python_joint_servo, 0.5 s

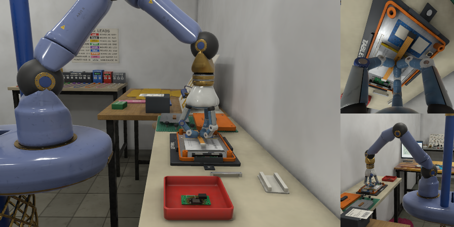R joints -36 32 -45 108 29 51 -24, 497 6 828, 1 0 -100, 100 1 1, 4, tips 0 -15 132, 7 3 132, -6 4 132. Torso joints 425. Base. Camera 398 -673 1047, 1 98 -22, 100 -1 1
arm.servo_j([-0.630, 0.561, -0.788, 1.891, 0.504, 0.892, -0.414])
arm.gripper.move(0.004)
arm.move_thumb(0.000, -0.015, 0.132)
arm.move_index(0.007, 0.003, 0.132)
arm.move_middle(-0.006, 0.004, 0.132)
torso.move(0.425)
base.move(0.000, 0.000, 0.000)

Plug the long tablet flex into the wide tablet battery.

arm.servo_j([-0.567, 0.570, -0.786, 1.890, 0.505, 0.895, -0.463])
arm.gripper.move(0.000)
arm.move_thumb(0.000, -0.012, 0.131)
arm.move_index(0.002, 0.001, 0.129)
arm.move_middle(-0.002, 0.002, 0.129)
